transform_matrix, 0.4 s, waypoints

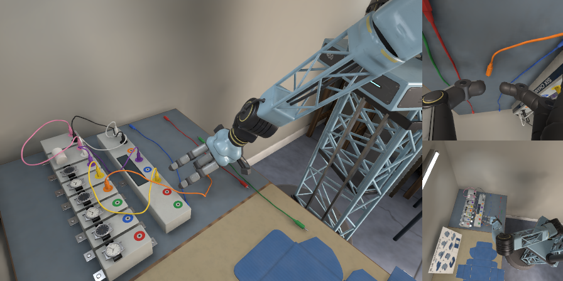R 596 84 45, 35 -34 -87, 85 51 15, 23, tips 0 -24 158, 30 124 157, 0 22 160, -30 124 157. Base. Camera 756 662 612, -22 -76 -61, -97 21 9
matrix: -0.391 0.850 0.353 0.596 0.793 0.506 -0.339 0.084 -0.467 0.148 -0.872 0.045; gripper: 0.023; thumb: 0.000 -0.024 0.158; index: 0.030 0.124 0.157; middle: 0.000 0.022 0.160; ring: -0.030 0.124 0.157
base: 0.000 0.000 0.000

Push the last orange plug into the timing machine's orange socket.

matrix: -0.397 0.843 0.364 0.597 0.788 0.516 -0.337 0.084 -0.472 0.153 -0.868 0.031; ring: -0.030 0.125 0.157
